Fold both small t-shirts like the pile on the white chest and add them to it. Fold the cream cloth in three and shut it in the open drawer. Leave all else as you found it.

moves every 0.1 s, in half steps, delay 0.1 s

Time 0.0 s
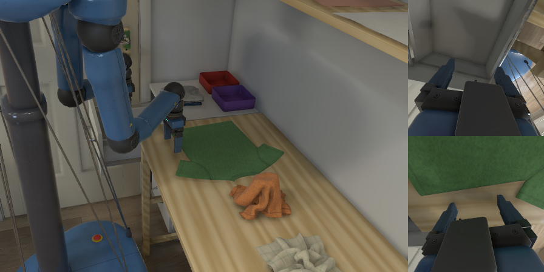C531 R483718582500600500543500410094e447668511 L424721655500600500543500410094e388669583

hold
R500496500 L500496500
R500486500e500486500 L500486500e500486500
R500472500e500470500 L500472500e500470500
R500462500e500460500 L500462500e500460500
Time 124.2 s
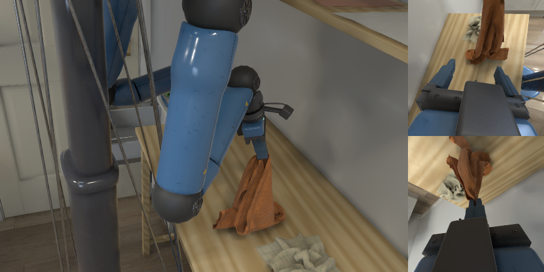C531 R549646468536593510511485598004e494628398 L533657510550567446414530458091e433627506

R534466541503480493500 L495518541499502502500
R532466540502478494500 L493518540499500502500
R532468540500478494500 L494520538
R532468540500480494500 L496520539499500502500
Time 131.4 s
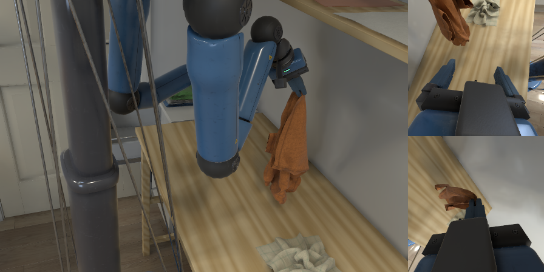C531 R575614498558576528581444484004e515630438 L531669533547568444413526458091e449631507

hold
hold
hold
hold
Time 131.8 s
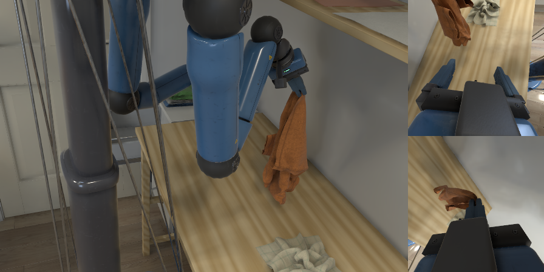C531 R575614498558576528581444484004e515630438 L530669533547568444413526458091e449631507

hold
hold
hold
hold
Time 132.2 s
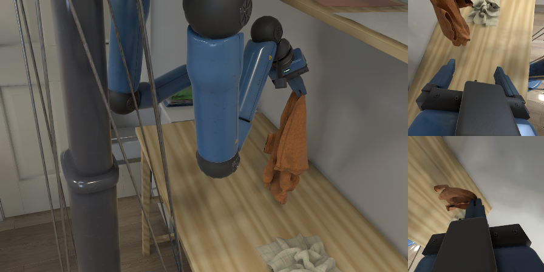C531 R575614498558576528581444484004e515630438 L531669533547568444413526458091e449631507

hold
hold
hold
hold
R500500500505506504500
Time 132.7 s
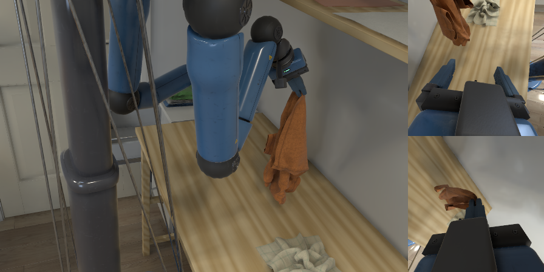C531 R575614498558576528581444484004e515630438 L531669533547568444413526458091e449631507

R500500500511514506500
R500500500514520508500
R500500500518524509500
R500498500518526509500
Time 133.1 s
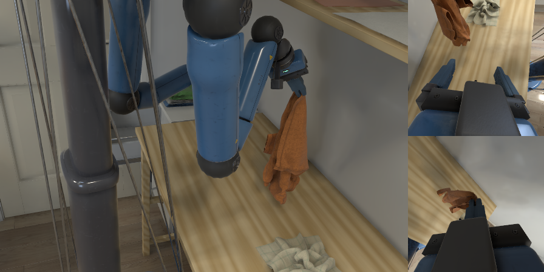C531 R575614498558577528581450470004e516630438 L531669533547568444413526458091e449631507

R498498499518526509500
R498500499520526510500
R500500500520526510500
R500498500520526510500
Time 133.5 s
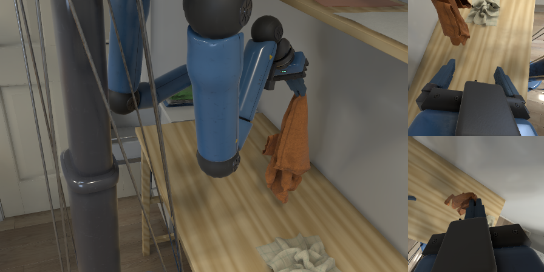C531 R575614498558577527576462447004e516630438 L530669533547568444413526458091e449631507

R500498500518526509500
R500500500517526511500
R500500500519526512500
R500498500520526510500
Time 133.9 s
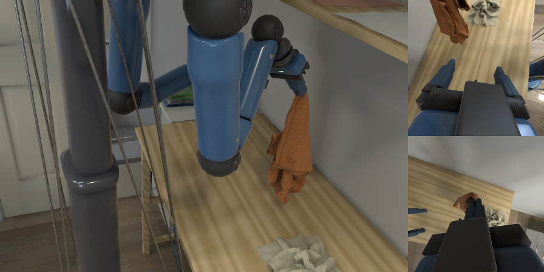C531 R575614498557578527566476428004e516630439 L530669533547568444413526458091e449631507

R498498499518526509500
R498500499518526509500
R498500499518526509500
R501500498518526509500
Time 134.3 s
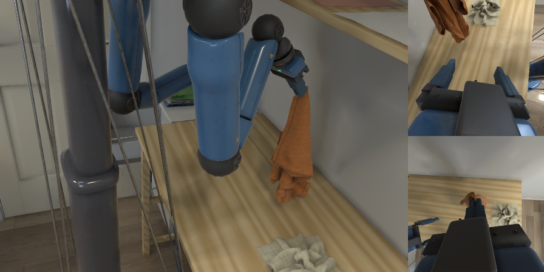C531 R575614498557578526550492414004e516630439 L531669533547568444413526458091e449631507

R500500500520526510500
R500500500520526510500
R500500500518526509500
R498498499518526509500
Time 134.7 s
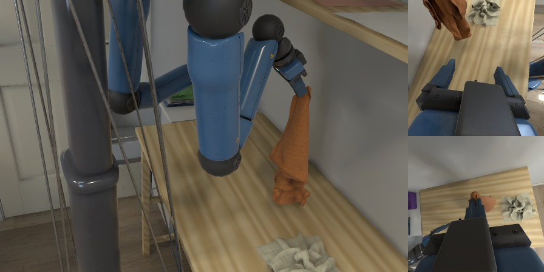C531 R575614498557578526532509406003e516630439 L531669533547568444413526458091e449631507

R498498499520524510500
R500500500520524510500
R500500500517524511500
R500500500512520507500
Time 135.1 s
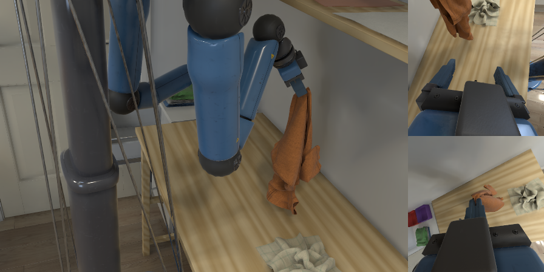C531 R574614498556579527512525404003e516630439 L530669533547568444413526458091e449631507

R500500500509514504500
R500498500506506502500
hold
R498500499500500500500
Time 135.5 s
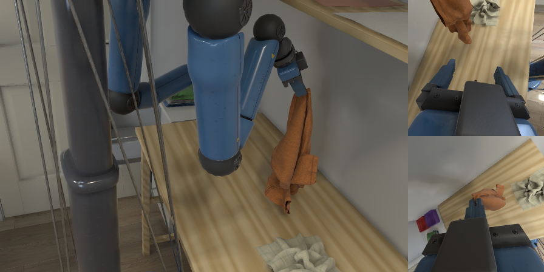C531 R575614498556579527503531405003e517630439 L531669533547568444413526458091e449631507

R498500499
hold
hold
L515500499
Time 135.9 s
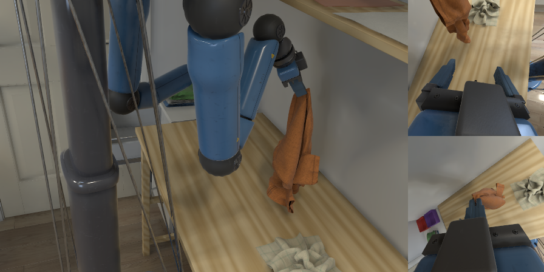C531 R574614498556579527503531405003e517630439 L530669533547568444413526458091e449631507

L532500495499500502500
L550500493
L560500493497500501500
L565498493497500503500
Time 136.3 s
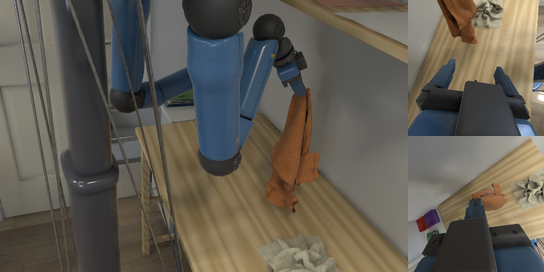C531 R574614498556579527503531405003e517630439 L539670532546568444412525458091e451632511

L565498493499500504500
L565500493
L563500492499500502500
L548498492
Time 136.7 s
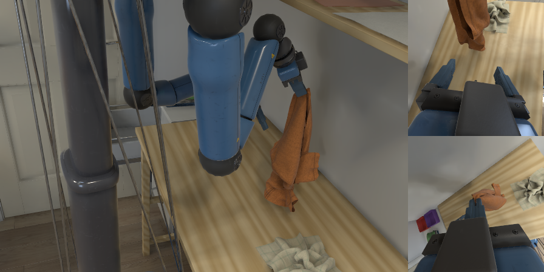C531 R574614498556579527503531405003e517630439 L554670530544569443412522458091e460632519

L532498495499498502500
L515498499
L504498501500500500500
hold
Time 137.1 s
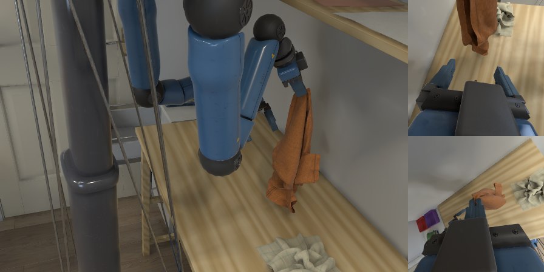C531 R575614498556579527503531405003e517630439 L560669529544569442412521458091e465632522

hold
hold
hold
hold
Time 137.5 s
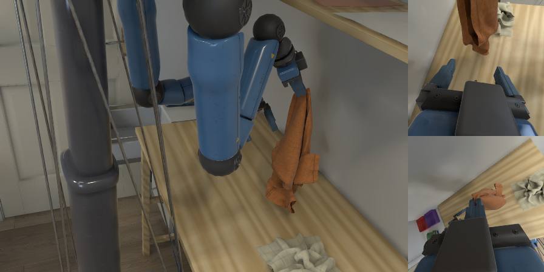C531 R574614498556579527503531405003e517630439 L560669530544569442412521458091e466632522

hold
hold
hold
hold
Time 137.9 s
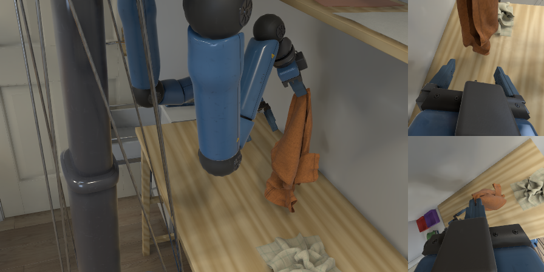C531 R574614498556579527503531405003e517630439 L560669530544569442412521458091e466632522

hold
hold
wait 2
L503498497497506501500
L508494497492512503500
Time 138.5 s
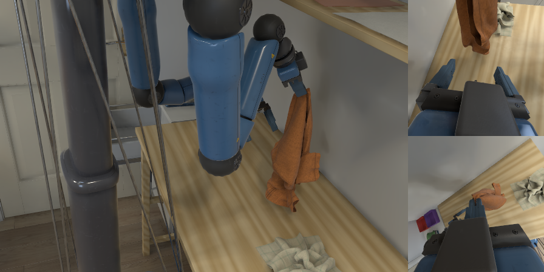C531 R574614498556579527503531405003e517630439 L560669530544569442412521458091e466632522

L512492496490516505500
L512490496489520507496
L512488496487522506500
L515488495487524506493
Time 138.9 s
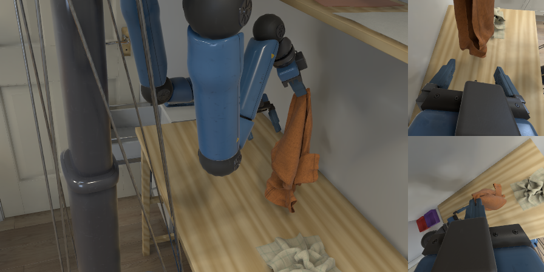C531 R574614498556579527503531405003e517630439 L562668529534566433407515468091e473631527

L513488494487524506500
L512488496487522506497
L512488496488522508500
L514486497488522508497
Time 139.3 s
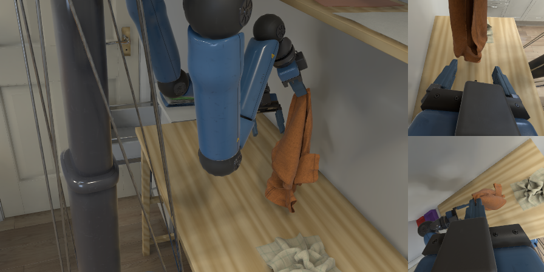C531 R574614498556579527503531405003e517630439 L565666528518560422402508484082e485627534

L514488497487522506500
L511488498487522506500
L509490499492518505500
L507492498495512502500
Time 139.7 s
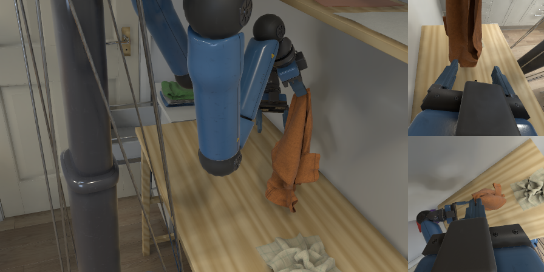C531 R574614498556579527503531405003e517630439 L568663527500552415400501501079e498621539

hold
hold
L498500499500500500500
hold
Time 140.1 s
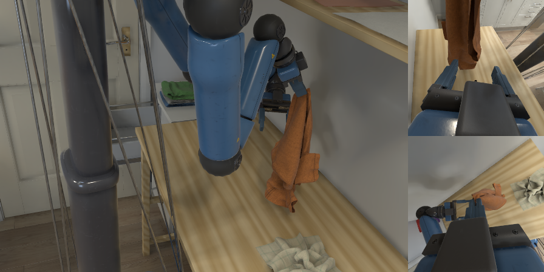C531 R574614498556579527503531405003e517630439 L569662527495550413400501506079e502619541

hold
hold
hold
hold
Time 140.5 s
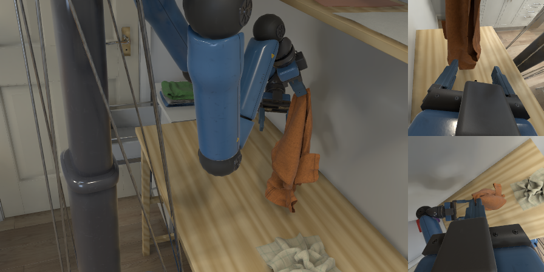C531 R574614498556579527503531405003e517630439 L569662527495550413400500506079e502619541

hold
L500504494500500500497
L501508487
L500512478
L501516475
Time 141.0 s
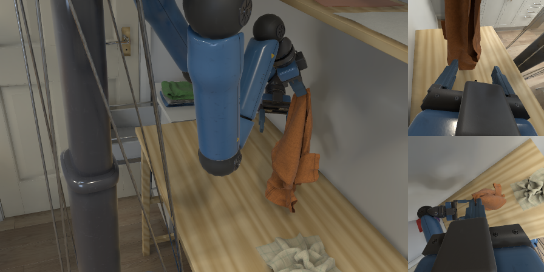C531 R574614498556579527503531405003e517630439 L569663525495550413400500506079e502619540

L500516472500500500496
L500516472500500500493
L502516473
L502516473
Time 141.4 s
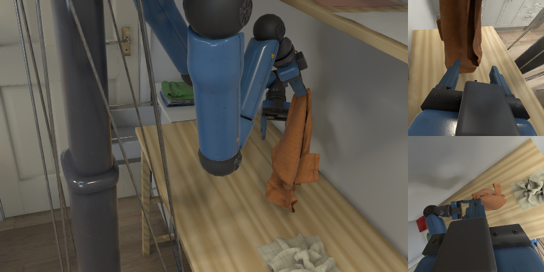C531 R574614498556579527503531405003e517630439 L569667519495550413400500506069e501620538

L500518472
L500516472500500500497
L500512478
L501508487
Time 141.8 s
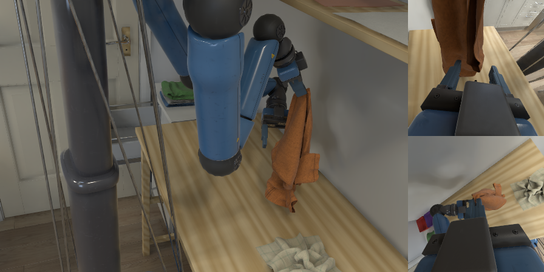C531 R574614498556579527503531405003e517630439 L569670513495550413400500506066e501621535

L500504494
hold
hold
L500500500500500500486
hold
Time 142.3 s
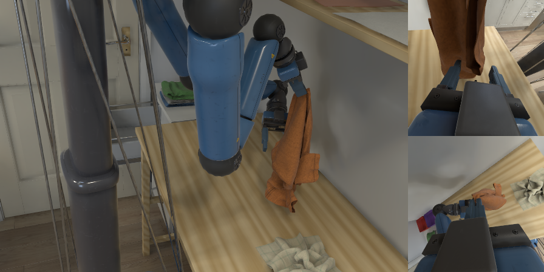C531 R574614498556579527503531405003e517630439 L569672511495550413400500506066e500621534

hold
L500498500
hold
hold
L500500500500500500486
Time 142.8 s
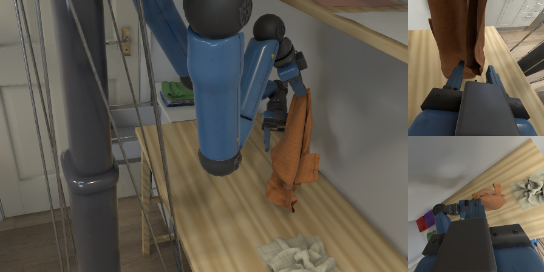C531 R574614498556579527503531405003e517630439 L569672511495550413400500506052e501621534

hold
hold
hold
L500498500500500500490
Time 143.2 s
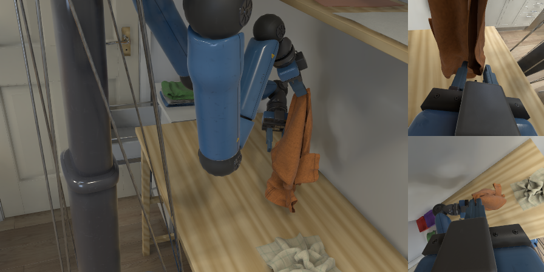C531 R574614498556579527503531405003e517630439 L569672511495550413400500506038e501621534

L500498500500500500490
L498500499500500500494
hold
hold
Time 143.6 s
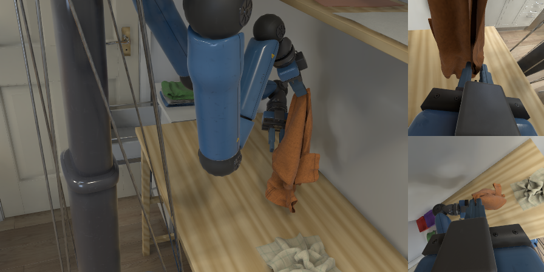C531 R574614498556579527503531405003e517630439 L569672511495550413400500506022e501621534

hold
L500498500500500500490
hold
L500500500
hold
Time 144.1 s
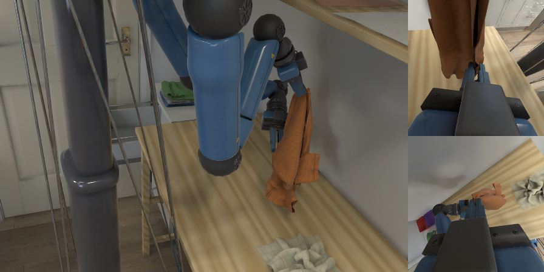C531 R574614498556579527503531405003e517630439 L569672511495550413400500506012e500621534

hold
L500498500500500500494
L500498500500500500494
L500500500
hold
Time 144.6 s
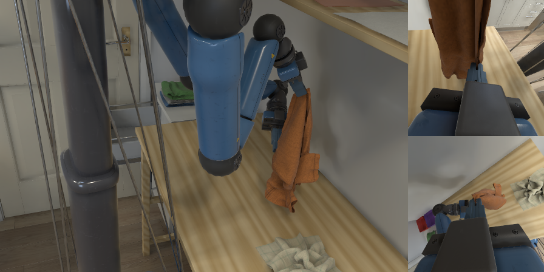C531 R574614498556579527503531405003e517630439 L569672511495550413400500506003e501621534

hold
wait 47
R500500500502504501500 L496498509505496498500
R502500501505508504500 L490494520510494497500
R502500501507510505500 L484490530514490497500
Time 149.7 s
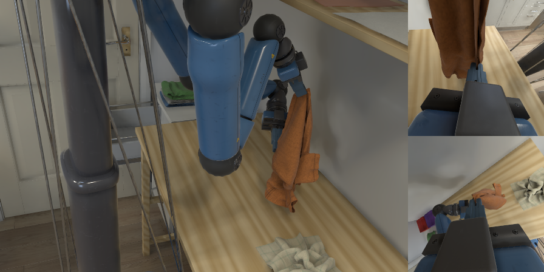C531 R575614498556579527501531405003e517630439 L569672512496551414400501505003e499622534

R500502500509514504500 L481486538517488494500
R499504502511516504500 L480482542522486493500
R502504501511516506500 L479478543522484493500
R503502499511518506500 L479476543522484493500
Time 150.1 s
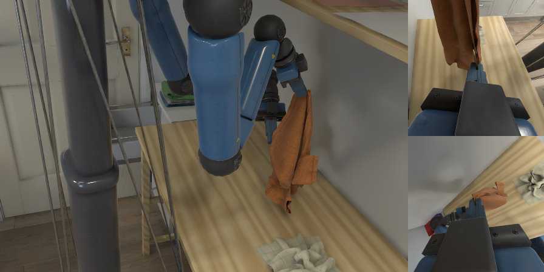C531 R575615499556579526491537408003e517630439 L566669520506562422400505496003e490626533

R502502501512518507500 L482474542523484491500
R501504503512516507500 L483472540524484492500
R502504501511516506500 L483472539524484494500
R503502499511518506500 L484468537522486493500
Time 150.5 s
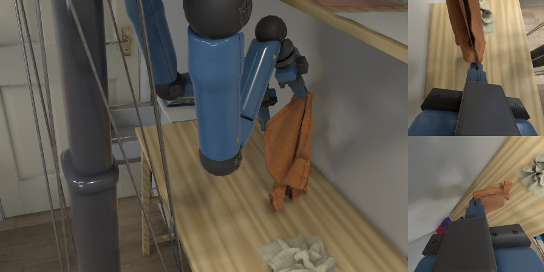C531 R575615499555579526477545414003e517630439 L561663530520574436402513485003e480629530

R504502501511518506500 L484466537522486493500
R504504501511516506500 L485464535523484491500
R502502501512516507500 L487462534524484492500
R502502501513518505500 L488462532524484494500
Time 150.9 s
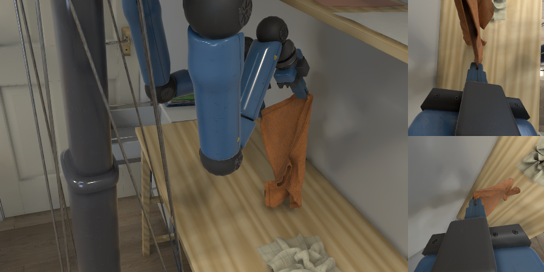C531 R576616499554580526463550422003e517630439 L558655538531583453405522476003e474631527

R502502501511518504500 L487460529522484493500
R502504501511518506500 L488458525523486491500
R502504501511516506500 L491456524524484492500
R502502501511516506500 L491454522524484494500
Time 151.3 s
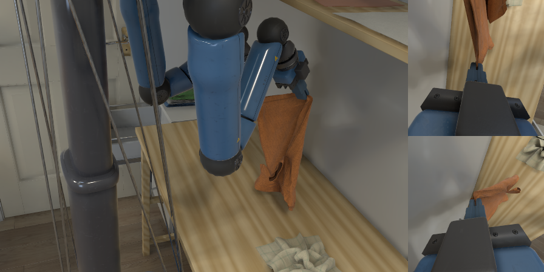C531 R577617499554580525451555432003e517630439 L555646545541587473410533470003e470631525

R502502501512518507500 L492452521522484493500
R504504501512518507500 L495452519522484493500
R504504501511516506500 L495452518523484491500
R502502501511516506500 L494452515524486492500
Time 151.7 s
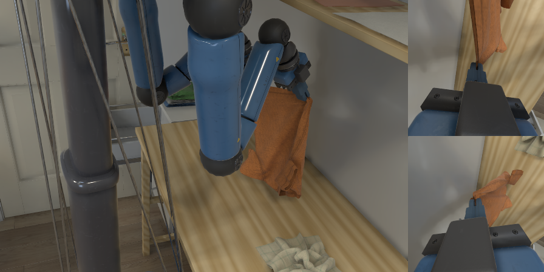C531 R577618500554581525440557445003e517630439 L553635550547588494417543465003e469632524

R502502501511516506500 L496450511524486494495
R502502501511516504500 L499452508520486493500
R502502501509514504500 L500458506517486494500
R500502500507510505500 L499468504515490495500
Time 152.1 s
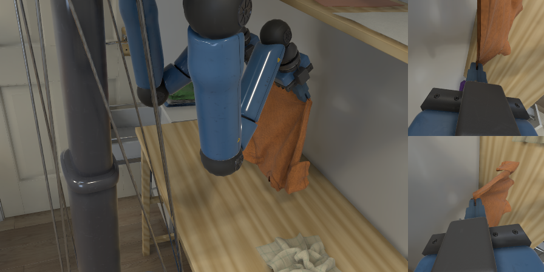C531 R578619500553581526431559458003e517630439 L553625553552584515423554465003e469632523

R500502500505508504500 L499478502511494498500
L500488500505496498500
hold
L499500502
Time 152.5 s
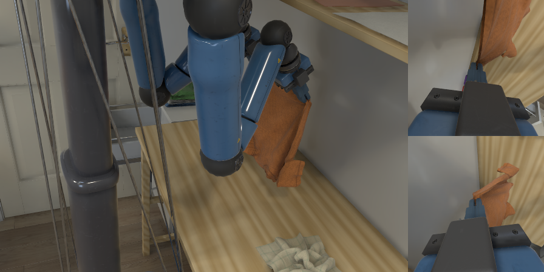C531 R578619500553581526427559464003e518630439 L553619553553581525427559465002e471631522

hold
hold
hold
hold
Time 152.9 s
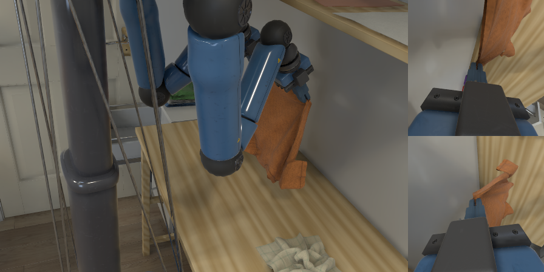C531 R578619500553581525427559464003e517630439 L552619554553581525427559465002e471632522

hold
hold
hold
hold
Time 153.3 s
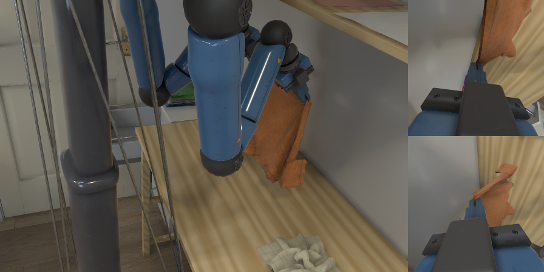C531 R578619500553581525427559464003e518630439 L552619554553581525427559465002e471632522

hold
hold
hold
hold
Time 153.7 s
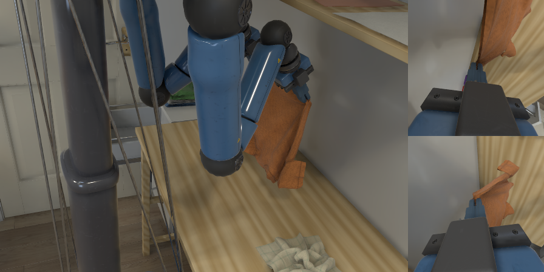C531 R578619500553581525427559464003e518630439 L552619554553581525427559465002e471632522

hold
hold
hold
hold
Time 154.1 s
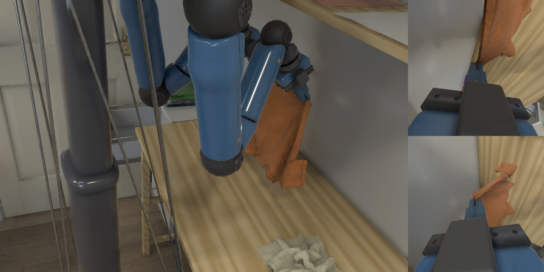C531 R578619500553581525427559464003e518630439 L552619554553581525427559465002e471632522

hold
hold
hold
hold
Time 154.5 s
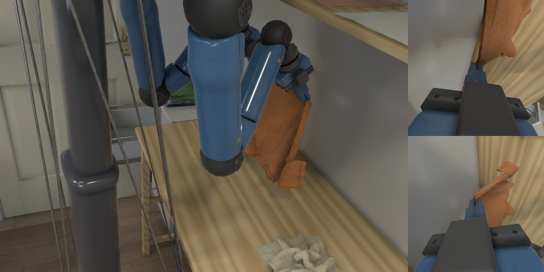C531 R578619500553581525427559464003e518630439 L552619554553581525427559465002e471632522

hold
hold
hold
hold
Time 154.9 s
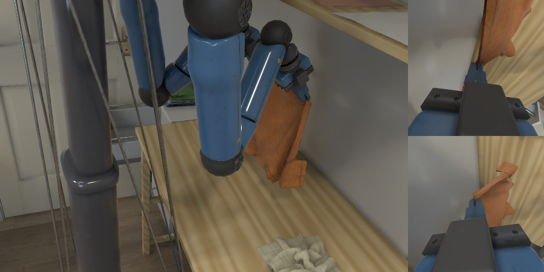C531 R578619500553581525427559464003e518630439 L552619554553581525427559465002e471632522

hold
hold
hold
hold
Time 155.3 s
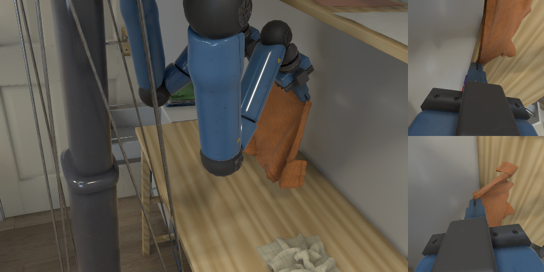C531 R578619500553581525427559464003e518630439 L552619554553581525427559465002e471632522

hold
hold
hold
hold
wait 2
